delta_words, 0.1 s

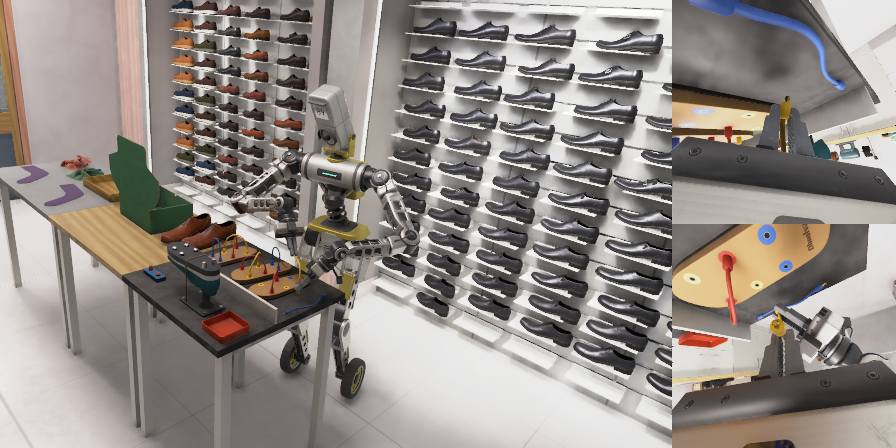R -88 795 1736, 29 71 -64, 91 0 41, 5. L -55 892 1635, -67 72 -18, -13 -35 -93, 12. Base. Camera 944, 3 36 93, 100 -10 0

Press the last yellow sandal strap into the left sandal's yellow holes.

R right 6 down 2 near 4 tipaway 1 ccw 2 tipleft 1 close 5 L right 8 up 48 away 3 cw 2 tipright 3 close 12
